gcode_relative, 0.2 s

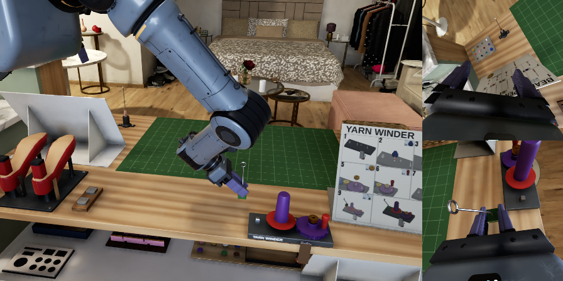R 399 -389 81, 27 -68 -68, -93 -36 -1, 25. L 532 335 411, 51 24 -83, -34 -83 -45, 94. Base. Camera -446 -650 661, 83 36 -43, 41 -91 2

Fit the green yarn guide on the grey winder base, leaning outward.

T1 G91 G1 X-4.8 Y-8.7 Z2.7 A-0.1 B0.0 C8.0 S0.0
